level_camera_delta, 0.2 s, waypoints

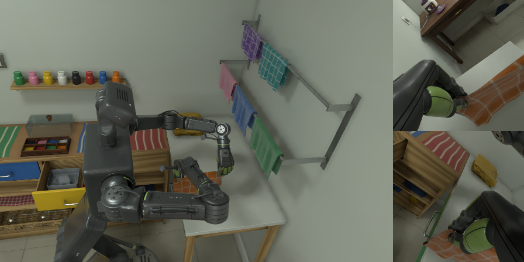R 6 1031 978, -1 100 7, -19 -7 98, 0, tips 15 33 125, 23 44 124, 4 49 126, -12 47 121, -28 49 109. L 217 1030 1019, 0 100 -4, -18 4 98, 0, tips 15 -38 125, 21 -50 125, 4 -48 126, -13 -47 122, -27 -49 109. Base. Camera 1383, 6 60 79, 100 -10 0

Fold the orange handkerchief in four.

Rt502525491i497491496m501492496r500500500l500500500 L500500500t503475490i499513495m501507496r500500500l499500500 B500500500
